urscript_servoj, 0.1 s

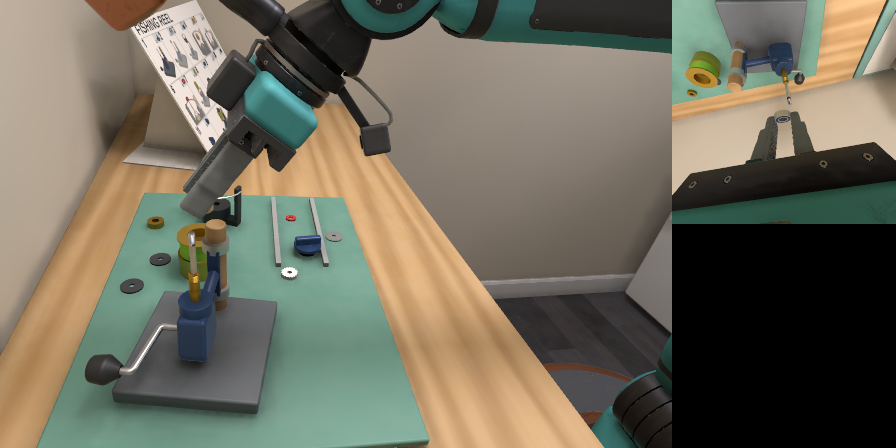R joints 20 4 87 0 53 -1, 788 -262 219, 55 -19 -82, 33 94 0, 20. Base. Camera 881 82 408, -49 -70 -52, -85 51 11
servoj([0.3480, 0.0777, 1.5116, 0.0070, 0.9316, -0.0132])
rq_move(209)
set_base([0.000, 0.000, 0.0000])

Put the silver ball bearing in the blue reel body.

servoj([0.3285, 0.0899, 1.5047, -0.0009, 0.9223, 0.0079])
rq_move(218)
